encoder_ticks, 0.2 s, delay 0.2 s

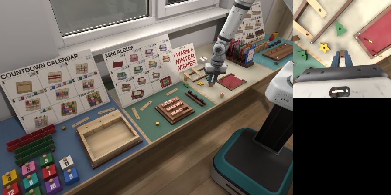R joints 79 42 126 -1 12 -121, 140 -400 771, 0 0 -100, -68 73 0, 15. Torso joints 504. Base. Camera 1018 -24 1416, -51 -56 -65, -72 69 -3
2943,2520,3487,2038,2183,671,15,504,0,0,2048

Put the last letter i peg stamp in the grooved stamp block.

2939,2473,3495,2040,2222,677,7,504,0,0,2048
